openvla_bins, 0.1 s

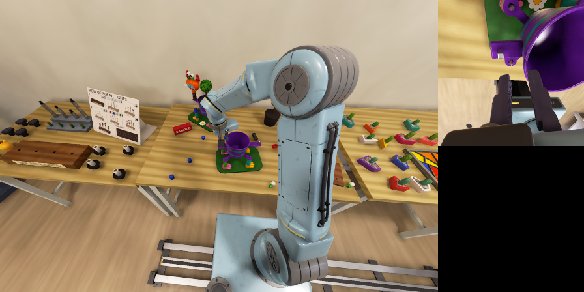R 13 -30 667, 15 60 78, 94 -33 8, 19. Base. Camera 693, 0 -63 -78

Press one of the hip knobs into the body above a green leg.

110 131 132 122 126 128 138 128 128 128
